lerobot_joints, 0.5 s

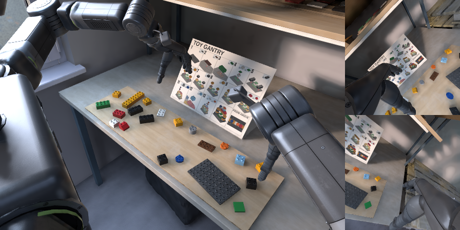R joints 105 52 -94 119 67 -78 70, 465 -186 284, 0 0 -100, 100 0 0, 96, tips 15 -12 123, 21 106 124, 4 106 125, -13 107 122, -28 104 102. L joints 109 59 -95 117 71 -76 60, 469 235 306, 0 0 -100, -100 0 0, 96, tips 15 12 123, 21 -106 124, 4 -106 125, -13 -107 122, -28 -104 102. Torso joints 351. Base. Camera 73 -342 705, 43 64 -63, 83 -56 0
{"right_j1.pos": 104.5, "right_j2.pos": 52.0, "right_j3.pos": -93.8, "right_j4.pos": 118.6, "right_j5.pos": 66.7, "right_j6.pos": -78.0, "right_j7.pos": 69.6, "right_grip.pos": 100, "right_thumb_x.pos": 14.9, "right_thumb_y.pos": -12.0, "right_thumb_z.pos": 123.1, "right_index_x.pos": 21.1, "right_index_y.pos": 105.6, "right_index_z.pos": 124.2, "right_middle_x.pos": 3.9, "right_middle_y.pos": 106.3, "right_middle_z.pos": 125.3, "right_ring_x.pos": -12.5, "right_ring_y.pos": 106.7, "right_ring_z.pos": 121.6, "right_little_x.pos": -28.1, "right_little_y.pos": 104.4, "right_little_z.pos": 102.2, "left_j1.pos": 108.7, "left_j2.pos": 59.3, "left_j3.pos": -95.2, "left_j4.pos": 116.8, "left_j5.pos": 71.3, "left_j6.pos": -75.6, "left_j7.pos": 60.3, "left_grip.pos": 100, "left_thumb_x.pos": 15.1, "left_thumb_y.pos": 12.0, "left_thumb_z.pos": 123.1, "left_index_x.pos": 21.1, "left_index_y.pos": -105.7, "left_index_z.pos": 124.2, "left_middle_x.pos": 4.0, "left_middle_y.pos": -106.2, "left_middle_z.pos": 125.3, "left_ring_x.pos": -12.5, "left_ring_y.pos": -106.9, "left_ring_z.pos": 121.5, "left_little_x.pos": -28.1, "left_little_y.pos": -104.4, "left_little_z.pos": 102.2, "t1.pos": 350.7, "forward.pos": 0.0, "left.pos": 0.0, "turn_left.pos": 0.0}

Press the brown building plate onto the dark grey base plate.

{"right_j1.pos": 104.4, "right_j2.pos": 51.9, "right_j3.pos": -93.8, "right_j4.pos": 118.4, "right_j5.pos": 66.7, "right_j6.pos": -77.9, "right_j7.pos": 69.5, "right_grip.pos": 100, "right_thumb_x.pos": 14.9, "right_thumb_y.pos": -12.0, "right_thumb_z.pos": 123.1, "right_index_x.pos": 21.1, "right_index_y.pos": 105.6, "right_index_z.pos": 124.3, "right_middle_x.pos": 3.9, "right_middle_y.pos": 106.3, "right_middle_z.pos": 125.3, "right_ring_x.pos": -12.6, "right_ring_y.pos": 106.7, "right_ring_z.pos": 121.6, "right_little_x.pos": -28.2, "right_little_y.pos": 104.3, "right_little_z.pos": 102.2, "left_j1.pos": 108.6, "left_j2.pos": 59.1, "left_j3.pos": -95.2, "left_j4.pos": 116.5, "left_j5.pos": 71.3, "left_j6.pos": -75.5, "left_j7.pos": 60.3, "left_grip.pos": 100, "left_thumb_x.pos": 15.1, "left_thumb_y.pos": 12.0, "left_thumb_z.pos": 123.1, "left_index_x.pos": 21.1, "left_index_y.pos": -105.7, "left_index_z.pos": 124.2, "left_middle_x.pos": 4.0, "left_middle_y.pos": -106.2, "left_middle_z.pos": 125.3, "left_ring_x.pos": -12.5, "left_ring_y.pos": -106.9, "left_ring_z.pos": 121.5, "left_little_x.pos": -28.1, "left_little_y.pos": -104.4, "left_little_z.pos": 102.2, "t1.pos": 350.7, "forward.pos": 0.5, "left.pos": 0.3, "turn_left.pos": 0.0}
